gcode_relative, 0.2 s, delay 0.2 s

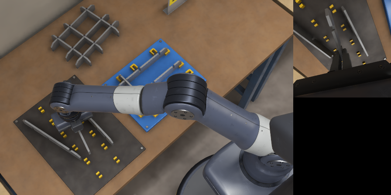R 465 449 950, -1 0 -100, -9 -100 0, 6. Base. Camera -60 516 2209, 35 -22 -91, -54 -84 -1

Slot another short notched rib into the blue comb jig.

G91 G1 X5.3 Y-36.5 Z-0.2 A0.0 B0.0 C-20.4 S0.0
